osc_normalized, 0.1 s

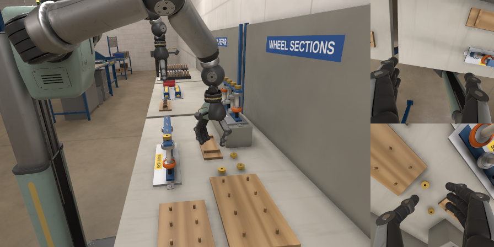R 549 -177 135, 0 0 -100, -70 72 0, 55, tips 0 -36 144, 23 34 146, 0 37 147, -23 34 146. L 424 331 302, 1 0 -100, 0 -100 0, 126, tips 0 76 145, 23 -74 147, 0 -74 147, -23 -74 147. Base. Camera 333 -915 488, 15 93 -35, 98 -17 -5

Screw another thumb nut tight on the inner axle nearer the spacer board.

[0.117, -0.001, -0.084, -0.001, 0.001, 0.283, 0.15, 0.000, 0.000, 0.000, 0.000, 0.000, 0.000, 0.000, 0.000, 0.000, 0.000, 0.000, 0.000, 0.002, 0.003, -0.001, 0.000, 0.000, 0.000, -1.00, 0.000, 0.000, 0.000, 0.000, 0.000, 0.000, 0.000, 0.000, 0.000, 0.000, 0.000, 0.000, 0.000, 0.000, 0.000]
